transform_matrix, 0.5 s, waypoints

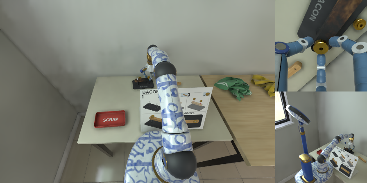R 683 41 943, 0 1 -100, 99 11 0, 33, tips 0 -24 146, 21 13 146, -21 12 146. Base. Head -1 52. Camera 16 150 1596, 62 -1 -79, -1 -100 0
matrix: -0.110 0.994 0.000 0.683 0.994 0.110 0.010 0.041 0.010 0.001 -1.000 0.943; gripper: 0.033; thumb: 0.000 -0.024 0.146; index: 0.021 0.013 0.146; middle: -0.021 0.012 0.146
base: 0.000 0.000 0.000
head: -0.014 0.904

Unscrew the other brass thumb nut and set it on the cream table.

matrix: 0.827 0.562 0.001 0.683 0.562 -0.827 0.007 0.041 0.005 -0.006 -1.000 0.943; index: 0.020 0.012 0.146
head: -0.016 0.903
